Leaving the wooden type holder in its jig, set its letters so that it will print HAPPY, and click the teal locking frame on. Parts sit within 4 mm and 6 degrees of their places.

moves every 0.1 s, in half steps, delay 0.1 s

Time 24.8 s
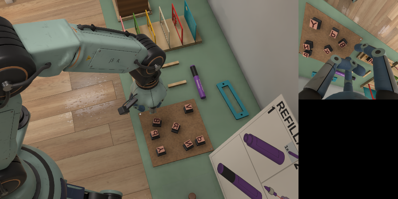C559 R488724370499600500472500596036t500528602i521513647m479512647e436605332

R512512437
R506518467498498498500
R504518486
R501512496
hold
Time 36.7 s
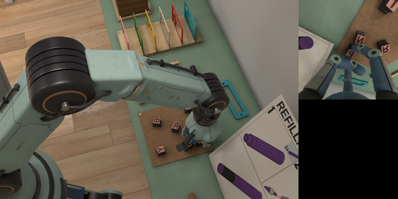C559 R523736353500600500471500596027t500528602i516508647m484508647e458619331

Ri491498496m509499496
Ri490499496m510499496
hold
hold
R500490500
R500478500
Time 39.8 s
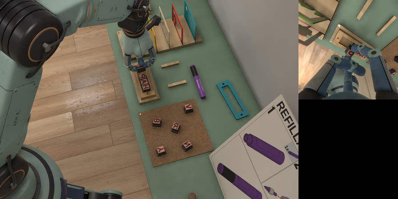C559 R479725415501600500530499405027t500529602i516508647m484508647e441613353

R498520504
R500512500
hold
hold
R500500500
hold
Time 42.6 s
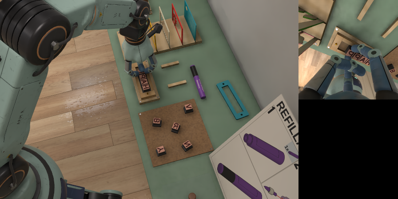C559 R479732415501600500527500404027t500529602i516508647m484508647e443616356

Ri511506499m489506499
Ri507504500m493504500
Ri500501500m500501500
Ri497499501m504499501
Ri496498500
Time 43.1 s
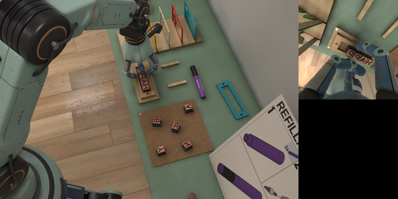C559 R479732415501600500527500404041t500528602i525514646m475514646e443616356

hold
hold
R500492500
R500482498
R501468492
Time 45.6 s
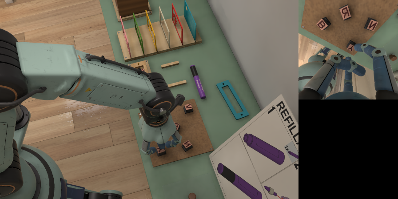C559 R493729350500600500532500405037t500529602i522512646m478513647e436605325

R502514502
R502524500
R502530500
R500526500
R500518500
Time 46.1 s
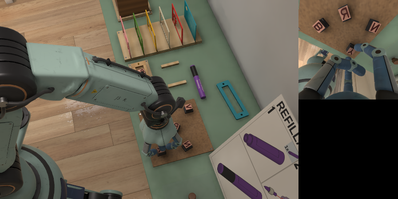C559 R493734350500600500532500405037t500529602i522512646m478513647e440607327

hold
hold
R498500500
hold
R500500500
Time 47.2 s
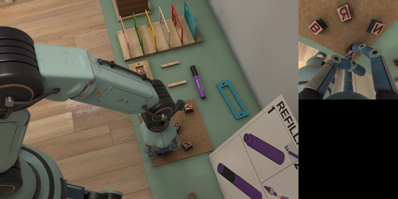C559 R493736350500600500532500405029t500528602i517509647m483510647e441607327

Ri494498499m505497499
Ri492498498m506497498
Ri491499497m507498497
Ri491499497m508499497
Ri490500496m510500496
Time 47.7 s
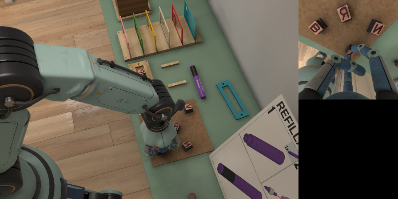C559 R493736350500600500532500405027t500529602i516508647m484508647e441607327

hold
hold
R500490500
R500478500
R499462504500496500500
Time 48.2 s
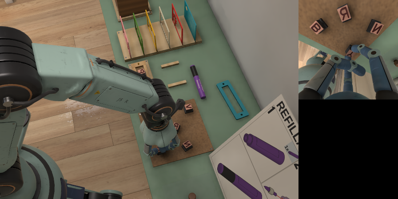C559 R493733350500600500532500405027t500529602i515508647m484508647e439606327

R499450510500488500500
R495456522500472500500
R494470533500456500500
R490486547500438500500
R489496557500426500500
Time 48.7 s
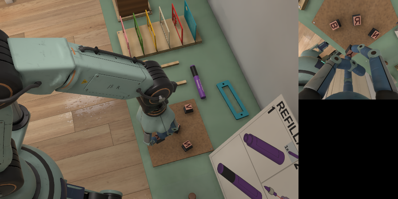C559 R492724356501600500556500417027t500528602i515509647m484508647e434604326

R488500561500420502500
R486500563500418502500
R486500563502416500500
R486500561502418500500
R486502561500418502500
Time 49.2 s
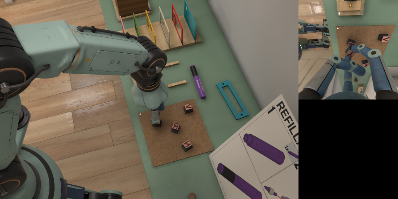C559 R488724373500600500598500479027t500528602i515509647m484508647e436605331

R488500563500416500500
R488500563502418500500
R486500561502420502500
R486502563502418502500
R486500563502418500500
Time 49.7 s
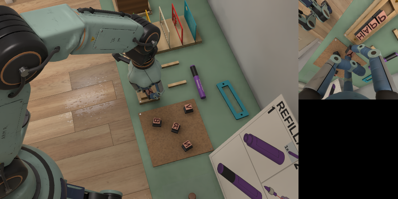C559 R484724392500600500579501562027t500529602i515509647m484508647e439608340

R486500561502418500500
R486500563500416500500
R486500563500418500500
R488500561502418500500
R489500555502424500500
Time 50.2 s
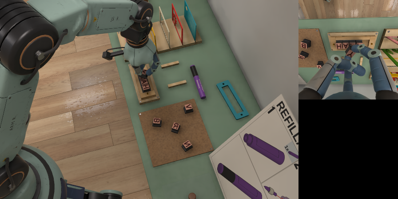C559 R481724407500600499520501598027t500529602i515509647m484508647e440611348

R490502547500436500500
R491508535500454500500
R495516522502472500500
R499520510502488500500
R500520502
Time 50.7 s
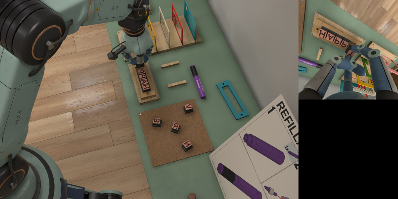C559 R479727417500600500475500597027t500528602i515509647m484508647e442615355

R500512500500500500500
hold
hold
hold
R498502498500496500500
R497506496500492500500
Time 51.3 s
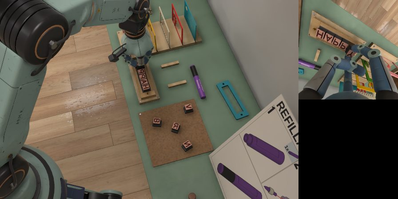C559 R479729417500600500474500597027t500528602i515509647m484508647e442616356

R497506496
R498506498500498500500
hold
R500504500
R500504500
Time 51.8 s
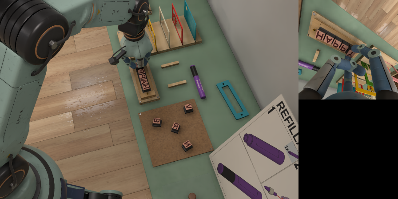C559 R478730417500600500471500596027t500529602i515509647m484508647e443616356

R500506500
R500506500
R500508500
R500508498
R501506496
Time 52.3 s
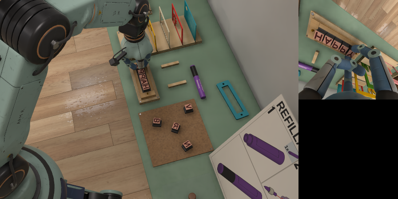C559 R478732416500600500471500596027t500529602i515509647m484508647e443616357

hold
R500502498
hold
hold
hold
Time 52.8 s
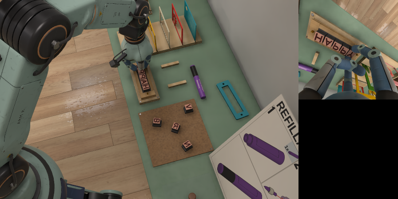C559 R478733416500600500471500596027t500528602i515509647m484509647e443616357

Ri512507499m489506499
Ri509505498m491505498
Ri510505498m490505498
Ri511506500m489507500
Ri507504501m493504501
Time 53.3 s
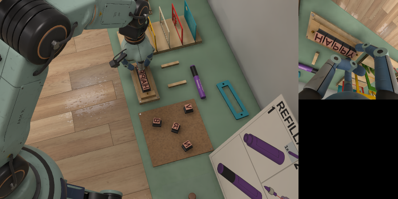C559 R478733416500600500471500596041t500529602i524514645m475514645e443616357

Rm497502501
Ri501500501
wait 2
R500490500t500477521i499500489m501500489
R500478498t500450532i500500489m500501489
R504468497t500444528
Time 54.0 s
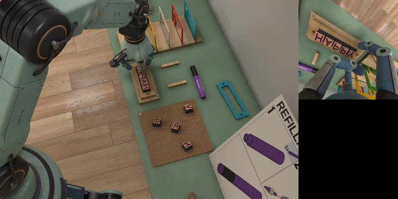C559 R478731416500600500471500596039t500518614i528516641m472516641e442615356

R513462494t500461514
R532472486498500500500t500478505
R551486476496498499500
R571496467496498499500t500496500
R584500460496498499500
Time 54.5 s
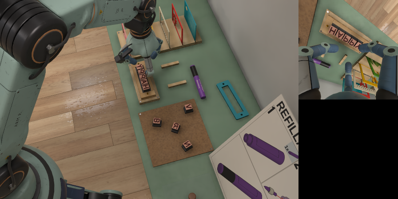C559 R487724412501600498470502595053t500465637i530517636m470518635e445615353

R590500457494498497500
R592500457494498497500
R592500457494496497500
R590500457
R590500457496498498500
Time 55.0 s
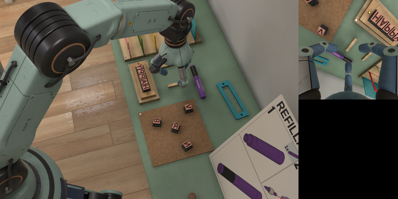C559 R512724400502600494467506594053t500465636i530517636m470518635e455622351

R590500457494498497500
R588500459494498497500
R590500459495498495500
R588504459495498495500
R581512462494496497500
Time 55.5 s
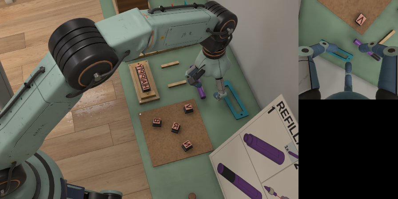C559 R537724389504599490466511593053t500465636i530517636m470518635e467633351

R567526468
R549540476
R528538487498500498500
R511528495
R502514500
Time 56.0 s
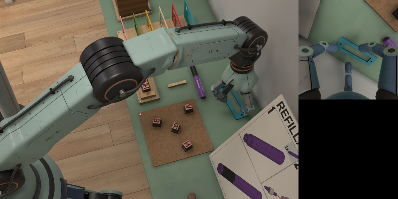C559 R550731382504599487464513592053t500465636i530517636m470518635e474643351

R500504500500500498500
hold
hold
R504508502
R508518503
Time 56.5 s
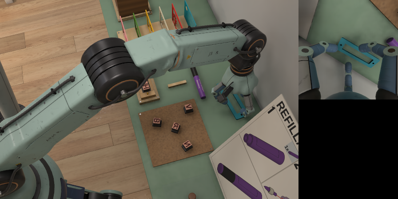C559 R551733382505599487465514592053t500465636i530517636m470518635e475644351

R508530503
R504538502
R502534502
R502522500
R500510500
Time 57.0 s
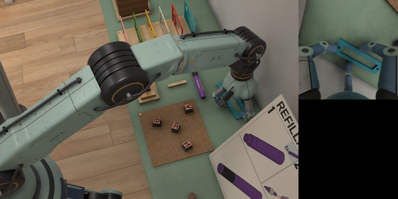C559 R552741383505599487465514592053t500465636i530517636m470518635e477648353

hold
Rm500500501
R500504498
Rt500504498i496498498m504497498
hold
R500504500t500511495i487492494m513492494
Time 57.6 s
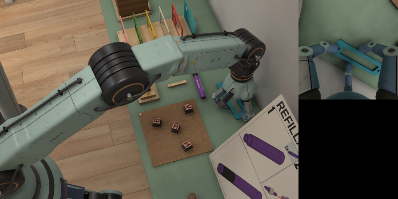C559 R552742382505599487465514592049t500467635i528516634m472516634e477649352

Rt500517492i479488488m521488488
Rt500517491i476487485m524487485
Rt500507497i480493489m520493489
Rt500488505i499508500m501508500
Ri499510500m501510500
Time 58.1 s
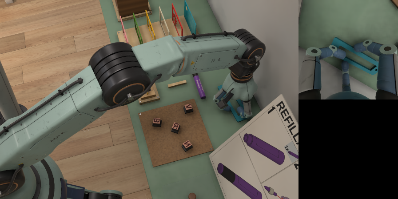C559 R552742382505599487465514592031t500484627i527506632m473506632e477649353

Ri499510500m501510500
Ri498506499m502506499
R500502500
hold
Ri497500499
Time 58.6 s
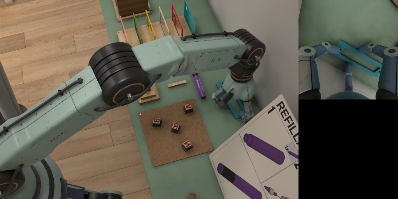C559 R552742382505599487465514592047t500471632i527518633m473518632e477649353

R500500500i497499499m503499500
R500490500
R498478502i497498499m504498500
R492460503i496497499m504498499
R479444505500500502500m504497499
R454440512499502504500i496497500
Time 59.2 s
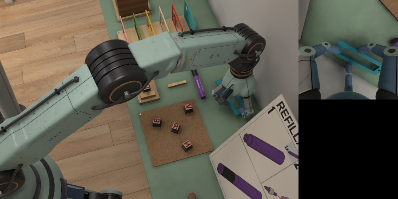C559 R550734383505599487464514592046t500471632i527516633m473517633e474644352

R431450519497504506500i495498499
R408466525497504508500i495498499m505498498
R391482530497504510500
R385494532497506510500
R383498531498506512500i495499498
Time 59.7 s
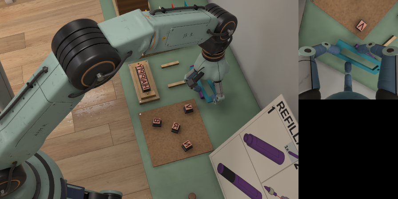C559 R527726389499599485467514593045t500471632i527515633m473515633e464631352

R381500531498506512500m506498498
R383500531496504512500i494499498
R387500532496504512500
R393502531499506510500i494499497m507499497
R412508525499504508500
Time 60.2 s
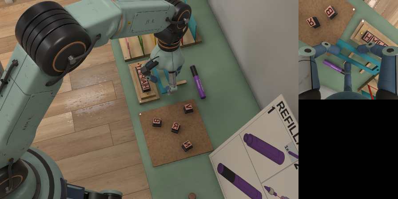C559 R496726397490598483470513594044t500471632i527515633m473514633e452620353

R433514520499502508500i493499497
R460520511499502506500m507500497
R483520504
R496514501m508500497
hold
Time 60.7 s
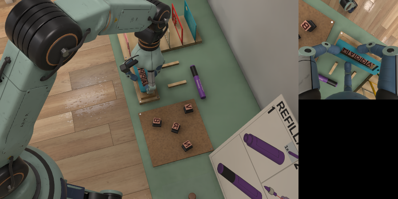C559 R483730401486597482471513595044t500471632i527515633m473514633e448619355

R500500500i492500497
hold
Ri492500496
R502502500502500500500i491499496m509500496
R502504500504500501500i491499496
R502506498504502502500
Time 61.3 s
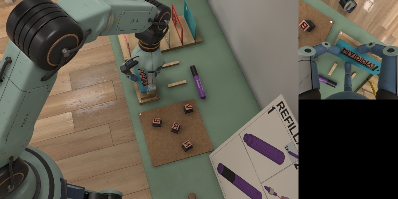C559 R483731401485598484472511595045t500471632i527515633m473515633e448619355

R502506498504502502500
R502506500i490499496m510499496
hold
R500504500
R500506500
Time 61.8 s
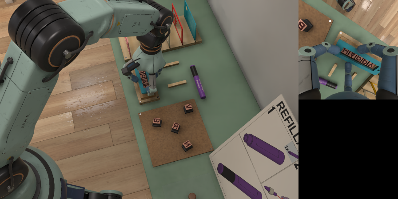C559 R483732401484598486472510596045t500471632i527515633m473515633e449619355

R500506500i489499496m511499496
hold
R498502500
R496502498502500498500
R498502500503500494500
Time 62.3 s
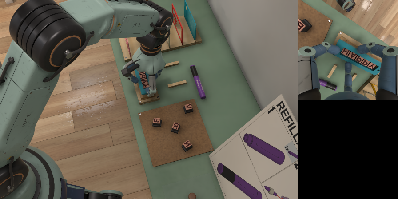C559 R483733400484598486472509596045t500471632i527515633m473515633e449619355

R498502500503500490500i488499495m512499495
R498504500504500486500
R498504498502500484500
R500504500502500484500i488498495
R500506500504500484500i487498495m513498495
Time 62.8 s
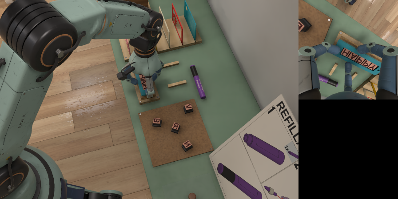C559 R483734400497599489473510596045t500471632i527515633m473515633e446616353

R498506500504500488500
R498504502503500494500
R500504502
R500506500
Ri486498494m514498494
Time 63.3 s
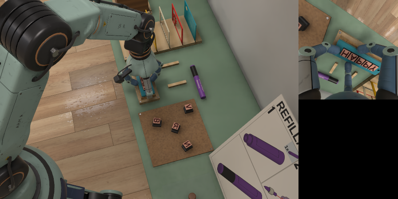C559 R483736401502600491474509596045t500471632i527515633m473515633e445615353

hold
hold
Ri514508501m487508501
Ri516509505m485509505
Ri517510505m484509505
Ri501500505m499500505
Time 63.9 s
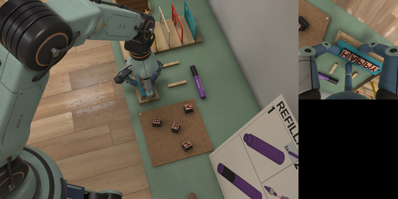C559 R483736401502600491474509596061t500471632i538522636m463522636e445615353

Ri493496505m507496505
Ri492495505m508495505
Ri495497505m504497505
Ri499499504m500500504
Ri500500502
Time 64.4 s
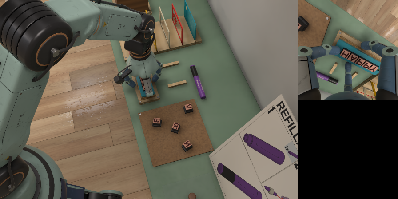C559 R483736401502600491474509596055t500472632i534520644m466519643e445615353

Rt500499501
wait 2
R500492500
R500484502
R497478510498500498500
R493476519494500497500i500500501m500500501
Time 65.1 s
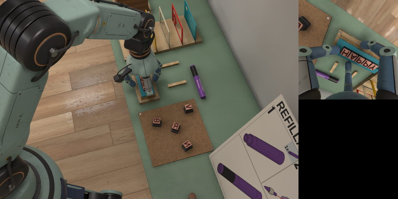C559 R483733401502600491474509596057t500471633i535520645m465520645e444614352

R493484525494500499500
R493494525494500499500
R496500514i499500501
hold
R500500500
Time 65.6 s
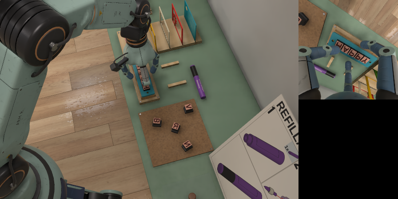C559 R481731406503599486474514596057t500471633i535520646m465520646e443616355

hold
Ri492495500m509495500
Ri487492500m513492501
Ri487492500m513492501
Rm509495500
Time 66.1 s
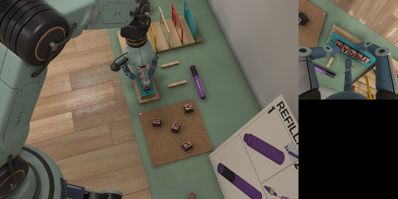C559 R481731406503599487474514596044t500471633i526515647m474515647e443616355

Rm506497499
Rm508496498
Rm511494497
Rm514493495
Rm502499499
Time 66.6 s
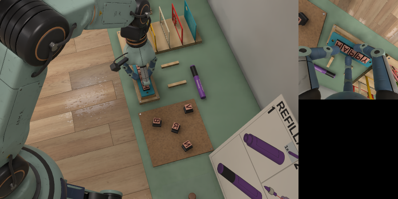C559 R481731406503599487474514596030t500471633i520511647m486508645e443616355

Rm495503501
Rm489507503
Rm493504502
Rm498501501
hold
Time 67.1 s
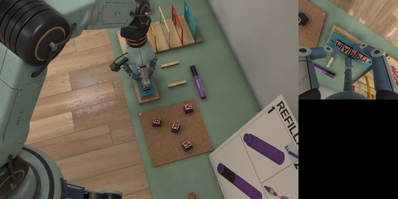C559 R481731406503599487474514596035t500471633i520511647m479512647e443616355

R500502500
R500504502
R500506502m501499500
R500510500
R500514500m501500500
R500518498i499502500m501501500
R500522498i499503501m501503501
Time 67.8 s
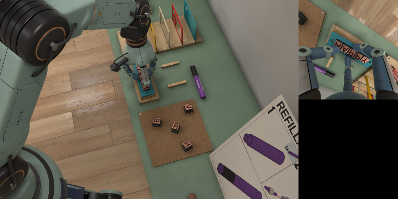C559 R481731407504599487474513596033t500471633i520510646m480510646e443616356

R500524498i498505502m501505502
R500524498i497507503m501507503
R501524496i496508504m501509504
hold
hold
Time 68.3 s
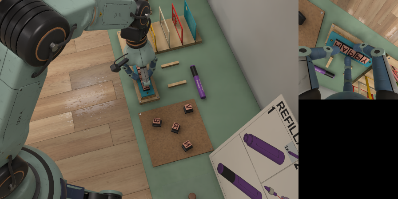C559 R481731406504599488474512596034t500471633i520510647m480510647e443616355

R500520500
R500514500
R500506500
R500500500
R500498502i502499497m499498497
